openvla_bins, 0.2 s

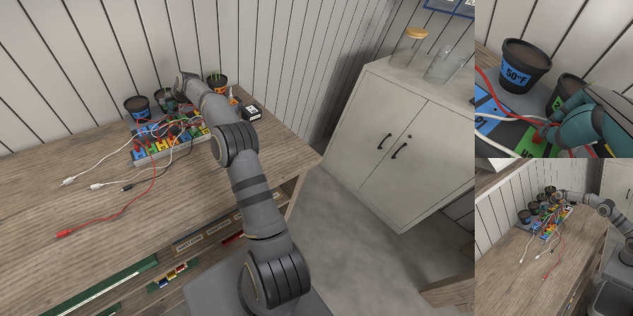R -262 -176 817, -27 66 71, -51 -72 48, 0, tips 15 33 104, 13 46 106, 5 38 55. Base. Head -30 49. Camera 570, 0 -66 -75

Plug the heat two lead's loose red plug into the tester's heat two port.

128 124 124 128 128 128 0 128 128 128 128 128 128 128 128 128 128 128 128 128 128
